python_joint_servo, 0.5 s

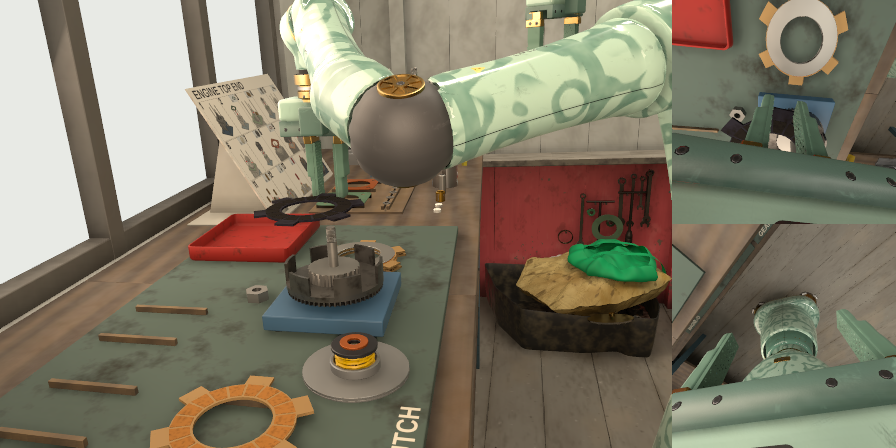R joints 144 25 -98 113 -87 103 -128, 407 -64 1023, 0 0 -100, 0 -100 0, 110. L joints 75 66 -43 107 141 -145 26, 492 392 898, 0 0 -100, -91 -41 0, 23. Torso joints 184. Base. Camera -60 895 1081, 70 -65 -30, -69 -72 -7
right.servo_j([2.519, 0.439, -1.716, 1.979, -1.515, 1.790, -2.232])
right.gripper.move(0.110)
left.servo_j([1.315, 1.159, -0.745, 1.867, 2.466, -2.532, 0.458])
left.gripper.move(0.023)
torso.move(0.184)
base.move(0.000, 0.000, 0.000)

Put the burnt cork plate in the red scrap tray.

left.servo_j([1.425, 0.801, -0.844, 1.457, 2.179, -2.493, -0.033])
left.gripper.move(0.000)
